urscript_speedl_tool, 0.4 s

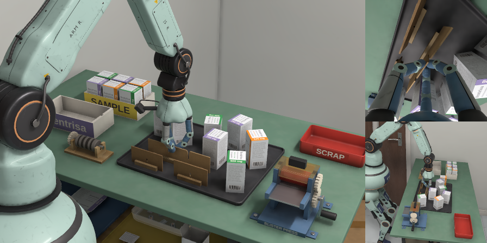R -22 789 1299, 0 100 0, 51 0 86, 3, tips 0 -10 147, 7 5 147, -8 5 146. Base. Camera 843, 0 48 88, 100 0 0

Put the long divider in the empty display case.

speedl(in_tool([0.001, 0.001, -0.035, 0.00, 0.00, 0.00]), a=5)
rq_move(214)
set_thumb([0.000, 0.038, -0.028])
set_index([-0.043, -0.028, -0.040])
set_middle([0.040, -0.027, -0.039])
set_base([0.000, 0.000, 0.000])
